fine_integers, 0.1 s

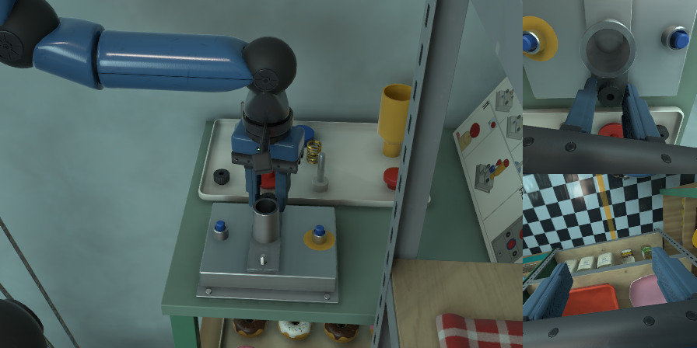R 341 -310 161, 0 0 -100, 0 100 0, 94. L 459 221 63, 0 0 -100, -98 19 0, 32. Base. Camera 518 -504 682, -7 78 -62, 100 9 -1
34082,-31028,16147,4,31414,3,9400,45913,22050,6329,20026,-24203,31,3216,0,0,0

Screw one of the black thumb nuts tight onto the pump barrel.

34098,-31028,16140,3,31413,2,9400,45907,22041,6328,25537,-18313,19,3216,-1,-4,-5
